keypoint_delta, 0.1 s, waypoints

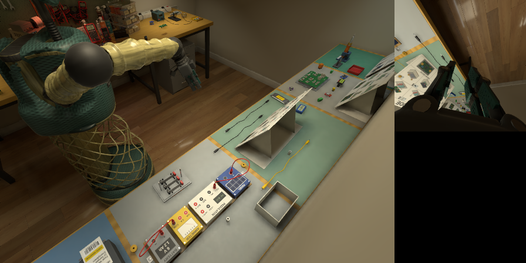R -30 619 931, 42 91 2, -3 -1 100, 32. Base. Camera 893, -3 73 68, 100 3 0

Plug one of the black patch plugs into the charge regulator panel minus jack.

R500500501501501495500501504 B557499477
